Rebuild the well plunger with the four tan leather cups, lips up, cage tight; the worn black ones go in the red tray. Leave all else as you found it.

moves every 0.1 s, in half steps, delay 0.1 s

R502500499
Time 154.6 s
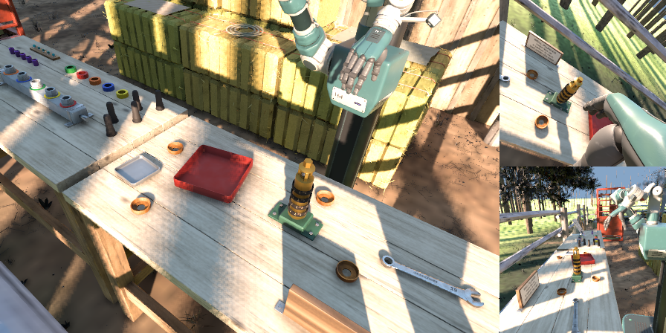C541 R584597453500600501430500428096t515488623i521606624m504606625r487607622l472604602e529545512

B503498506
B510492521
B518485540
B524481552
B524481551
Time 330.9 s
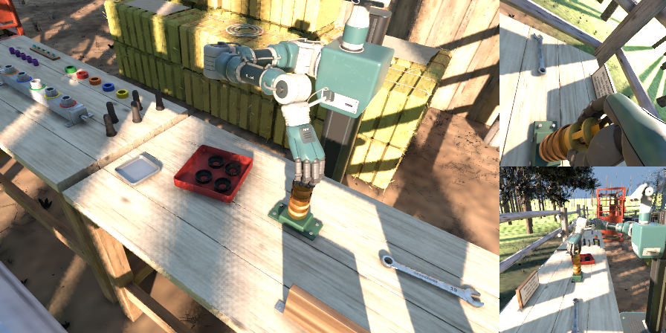C541 R544638404499600500531500405040t516519624i521574625m504575626r488569622l472571609e484598492

R501500498500614500500t500511498i500493499m500496499
R502500499500618500500
R502500499500622500500t500512498e574466428
R500500500500622500500t501511498i499494499
R502500499502622499500e591474430
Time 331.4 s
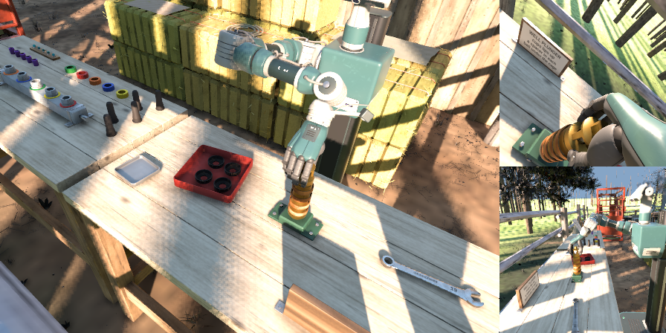C541 R544638404501600500439500421041t516519624i522574625m504575625r488569622l472571609e496587480

R500502500502622499500e596464441
R501500502502622501500t501512498
R501502502501620502500t501511498e581506447
R501504502500618500500t501513498i499493499e579502456
R503500503500600500500t501515498i499492499m500495499e573484472
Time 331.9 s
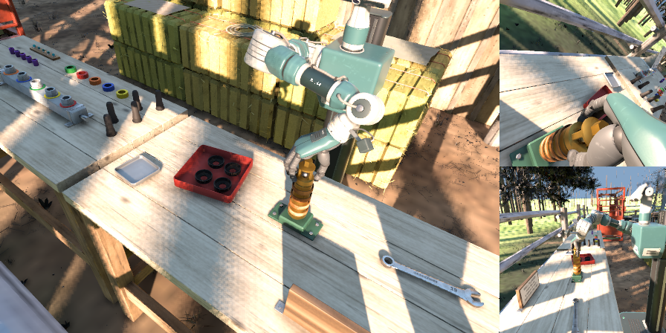C541 R543638403500600500401500514041t516519624i522574625m504575625r488569622l472571609e518582466

R503500503500576500500t501516497i499491499e559482482
R503500503500542500500m500494499
Ri499490498
R503502503499502498500m500494498
hold
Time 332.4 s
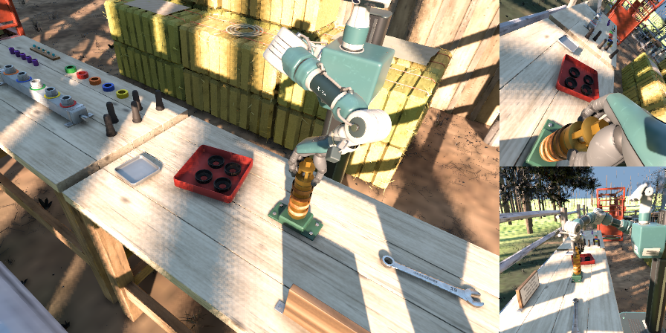C541 R543638403499600500424499564040t516520624i521575626m504575626r488569622l472571609e529579462

hold
Rt500509498i500495499m500497499
R502500501500492500500t500501500i500499500m500499500
R502500501500474500500t500499500i500501500m500501500r500501500l500501500
R502500501500450500500t500499500i500501500m500502500r500502500l500502500e468506511
R502500501499418498500t499498500i500502500m500502500r500503500l500503500e441518518
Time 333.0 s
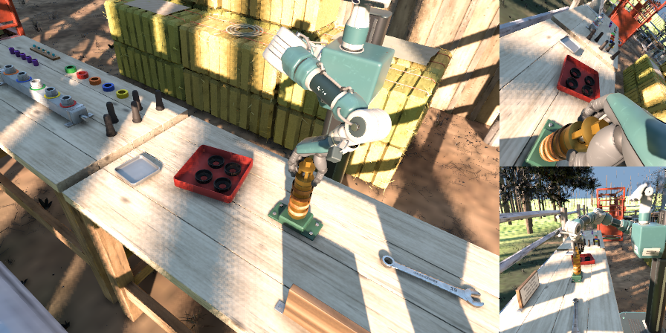C541 R543638404499600500420499560043t517518624i522576626m504576625r488569622l472571609e529579462

R502500501499394498500t499498500i500502500m500503500r500503500l500504500e424516531
R502498501498380501500t500497500i500502500r500503500e428480549
R502496501498378501500t500497500i500501500r500504500l500504500e431464560
R503496503498378501500t499498500r500507500l500506500e420486563
R503498503500378500500t499500500i499499500m500499500
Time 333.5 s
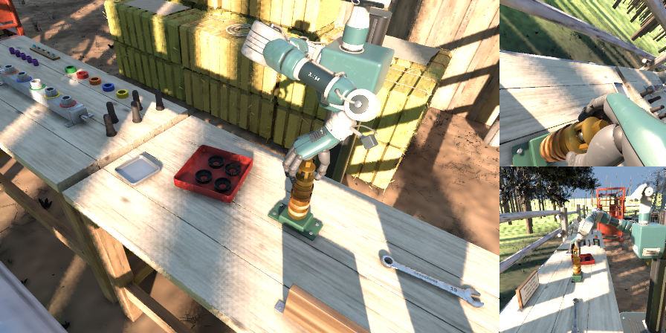C541 R544638403500600500403500477049t516515624i522579626m504580625r488574622l472576609e513577471

R502500501500378500500
R502500501500380500500l501501500e416534571
R503500503498382501500
R503498503498386499500
R501500502499394498500e450552545
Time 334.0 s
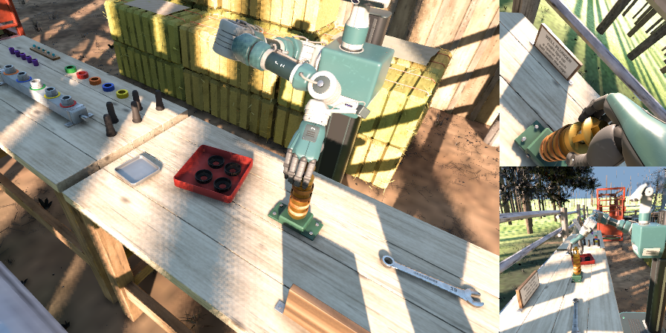C541 R544638404499600501471500404049t516515624i521579626m504579625r488580622l473582609e492583487

R500500500500402500500
R502500499500406500500
R502502499500406500500e489578489
R500502500500406500500e502604468
R499502502502398499500e521616447
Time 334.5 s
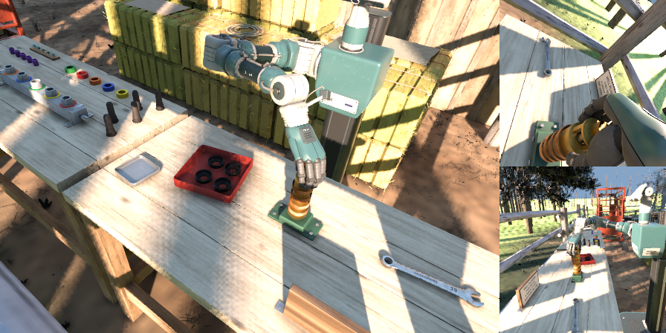C541 R544638404499600500553500415049t516515624i521579626m504579625r488580622l473582609e484596492

R499502502502388499500i500499500m500499500r500499500l500501500
R501500502500380500500t499505500i500495500m500495500r500495500l500495500
R504500501498376501500l500491500
R504498501500390500500t500505500i500500499m501500500r500495500l500496500
R502498501500414500500t500503500i500498500m500499500r500494500l500496500
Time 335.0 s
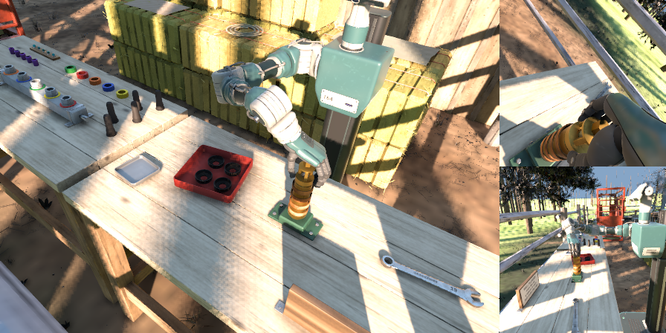C541 R544638405500600500600500494043t515517624i521576626m504576626r488576622l473577610e494613477

R502498501501460502500t500510498i500494499m500498499l500497500
R502498501499512502500t500516497i500491499m500495499
R502500501499564504500t500518497i500492499
R502500501501598502500t501518496i499491498m500495499r500499500l500498500
R504500499501616502500m500494499
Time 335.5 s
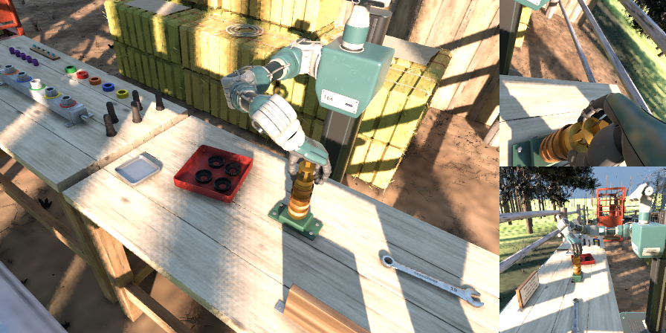C541 R544638405500600500599500514040t515519624i521574625m504575625r488570622l473572610e498613473

R504500499500620500500i499490498r500499500
R504500499498616501500
R504500499498610501500
R503500497500604500500e477404544
R503500497500602500500
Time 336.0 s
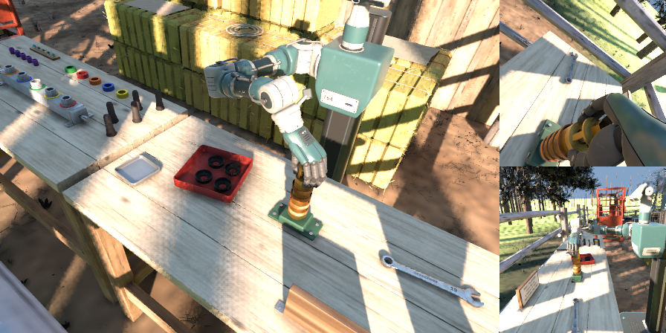C541 R544638405500600500567500426040t515520624i521574625m504575625r488569622l472571610e485613488

R502498499500600500500e510402508
R501500498500604500500
R501500498500610500500
R501500498500618500500e557454441
R501500498500622500500
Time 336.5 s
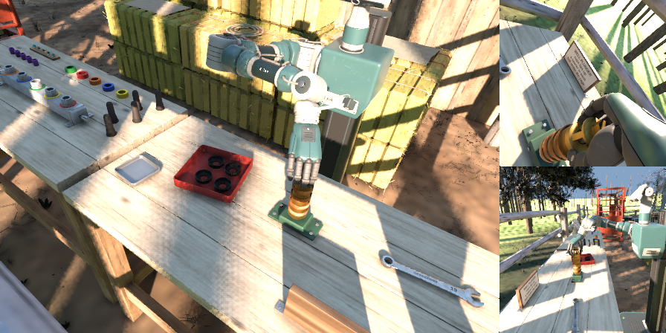C541 R544639404500600500486500401040t516520624i521574625m504575626r488569622l472571610e488592488

R499500498502622499500e579466427
R500500500502622499500
R502502501502622499500e597458436
R502502501500624500500e599458446
R501500502500624500500
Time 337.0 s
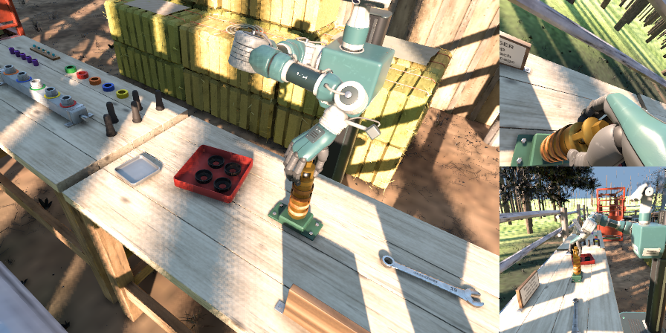C541 R544639403500600500407500463040t516519624i521574625m504575625r488569622l472571610e507583472

R501502502502622499500e578518450
R501502504502610499500e572506462
R503500503500588500500e564488476
R503500503500556500500e544486488
R503500503499526498500
